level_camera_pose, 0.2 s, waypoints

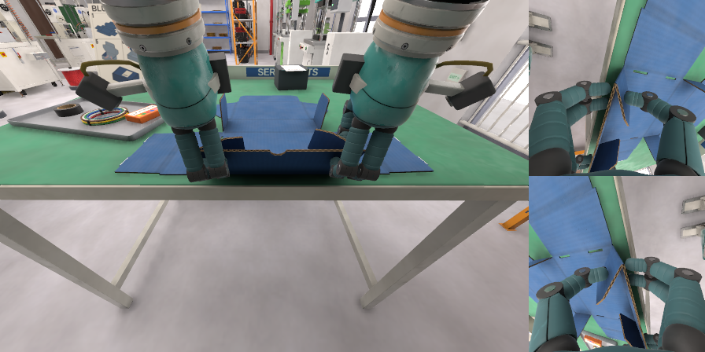R 116 149 222, 0 96 29, -22 28 -94, 21, tips 0 -19 129, 12 18 129, -12 20 130. L -74 148 218, 1 96 29, -23 -28 93, 17, tips 0 17 128, 12 -16 129, -12 -17 130. Base. Head 0 40. Camera 196, 0 64 77, 100 0 0
R529537306500596529478528406021t500500500i500500500m500500500 L481537304501596529477472593017t500500500i500500500m500500500 B500500500 E500500

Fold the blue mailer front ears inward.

R530537306500596529472528408047t500484501i500511501m500513500 L480537305501596529471472591046t500517501i500486501m500484500 E501500
